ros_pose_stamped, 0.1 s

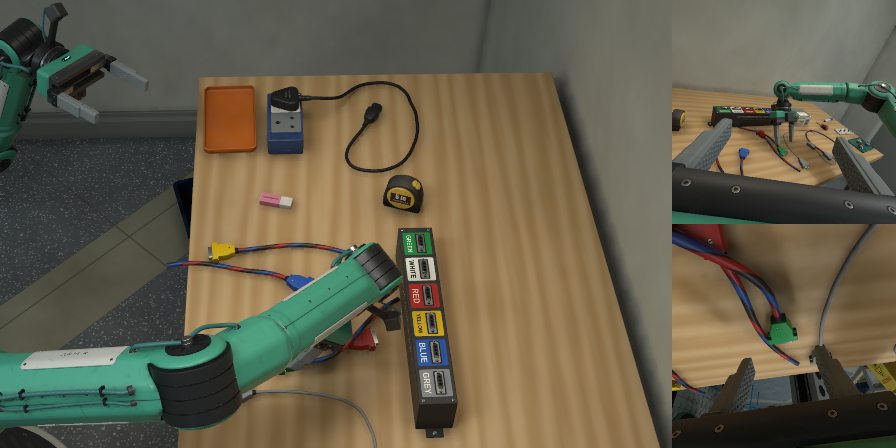R 583 -395 62, -48 30 -82, -54 -84 0, 66. L 530 12 325, 33 -94 -7, -93 -34 16, 110. Camera 27 -1163 1429, 42 51 -75, 79 -62 2
right_pose: {position: {x: 0.5833, y: -0.3951, z: 0.0617}, orientation: {x: -0.917, y: 0.267, z: 0.284, w: 0.083}}
right_gripper: {position: 0.0658}
left_pose: {position: {x: 0.5301, y: 0.0119, z: 0.3246}, orientation: {x: 0.630, y: -0.374, z: 0.522, w: 0.437}}
left_gripper: {position: 0.1100}

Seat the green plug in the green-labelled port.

right_pose: {position: {x: 0.5836, y: -0.3953, z: 0.0574}, orientation: {x: -0.917, y: 0.267, z: 0.285, w: 0.083}}
right_gripper: {position: 0.0338}
left_pose: {position: {x: 0.5301, y: 0.0119, z: 0.3245}, orientation: {x: 0.629, y: -0.374, z: 0.523, w: 0.437}}
